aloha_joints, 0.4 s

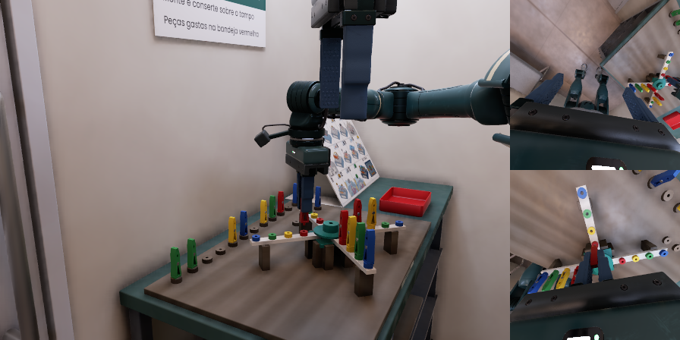R joints 69 69 -66 113 -95 96 27, 407 -328 137, 0 0 -100, 25 -97 0, 11. L joints 141 14 -117 87 -40 85 -121, 416 34 362, 0 0 -100, 0 -100 0, 110. Torso joints 456. Base. Camera 492 433 387, 2 -97 -23, -100 -1 -1
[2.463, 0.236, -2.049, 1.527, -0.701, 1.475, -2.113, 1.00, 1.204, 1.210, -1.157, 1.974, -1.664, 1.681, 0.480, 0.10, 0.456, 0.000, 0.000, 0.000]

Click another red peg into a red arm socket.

[2.462, 0.236, -2.049, 1.527, -0.701, 1.475, -2.113, 1.00, 1.188, 1.207, -1.164, 1.969, -1.678, 1.663, 0.476, 0.00, 0.456, 0.000, 0.000, 0.000]
